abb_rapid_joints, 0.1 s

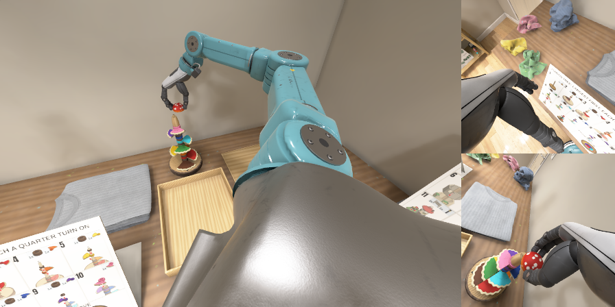R joints 117 86 -106 75 107 -63 -29, 467 -578 315, 0 0 -100, 97 26 0, 35, tips 16 22 124, 24 71 125, 7 72 125. L joints 89 12 -38 62 50 -115 65, 586 131 405, -31 -40 -86, -79 -40 47, 96, tips 15 12 123, 21 -106 124, 4 -106 125. Torso joints 350. Base. Head -71 43. Camera 81 -78 631, 24 -69 -69, -94 -33 0
T_ROB_R: MoveAbsJ [116.9,85.7,-105.6,75.2,107.0,-63.1,-29.1], vmax, fine, tool0;
T_ROB_R: g_MoveTo 34.7;
T_ROB_R: Set_thumb [15.9,22.0,124.4];
T_ROB_R: Set_index [24.2,71.3,125.4];
T_ROB_R: Set_middle [6.7,72.2,125.2];
T_ROB_L: MoveAbsJ [89.0,12.1,-38.1,61.8,50.0,-115.1,65.1], vmax, fine, tool0;
T_ROB_L: g_MoveTo 96.0;
T_ROB_L: Set_thumb [15.2,12.0,123.1];
T_ROB_L: Set_index [21.2,-105.7,124.2];
T_ROB_L: Set_middle [4.1,-106.2,125.3];
Set_torso [350.1];
Set_base [0.0,0.0,0.0];
Set_head [-70.7,43.3];

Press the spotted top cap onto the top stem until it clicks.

T_ROB_R: MoveAbsJ [116.1,84.3,-105.6,76.1,106.4,-61.7,-26.8], vmax, fine, tool0;
T_ROB_R: g_MoveTo 19.8;
T_ROB_R: Set_thumb [18.0,43.9,119.1];
T_ROB_R: Set_index [22.8,61.3,123.2];
T_ROB_R: Set_middle [6.3,61.2,122.0];
Set_head [-70.6,43.3];
